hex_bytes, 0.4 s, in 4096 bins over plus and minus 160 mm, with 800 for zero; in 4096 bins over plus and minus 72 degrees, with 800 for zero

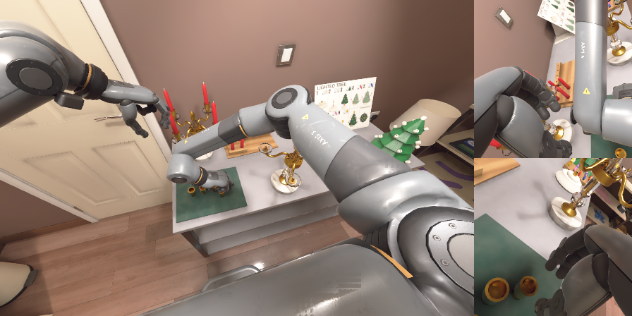R -72 580 326, 1 100 1, 96 -1 27, 37, tips 17 19 123, 26 73 125, 6 73 124, -13 40 66. L -223 273 336, 0 100 2, -71 1 -70, 39, tips 17 -19 124, 26 -75 125, 6 -75 125, -13 -40 67. Base. Head -16 50. Camera 683, 0 77 64, 100 0 0

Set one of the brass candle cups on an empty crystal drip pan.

89183C95B800800800A297FD8038037F97FC7F680080C8028007F97FD80080080080080080096B800800800800800800800800800800800800800800800800800
